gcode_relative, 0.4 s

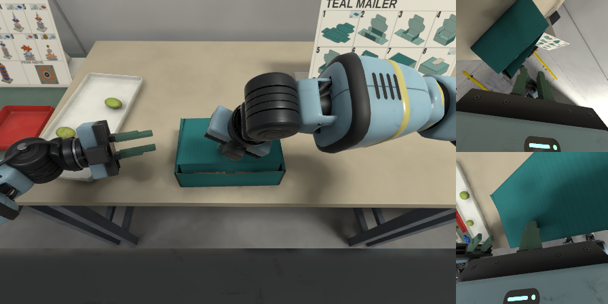R 452 12 903, 32 33 -89, -19 -90 -40, 0. L 464 177 907, 32 -94 -13, 57 9 81, 22. Base. Camera 183 0 1298, 54 0 -84, 0 -100 0

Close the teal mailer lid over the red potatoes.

T1 G91 G1 X-2.8 Y-0.6 Z-24.3 A0.0 B0.0 C0.0 S0.3
T2 G91 G1 X7.4 Y33.4 Z10.8 A-2.2 B15.6 C3.1 S21.5
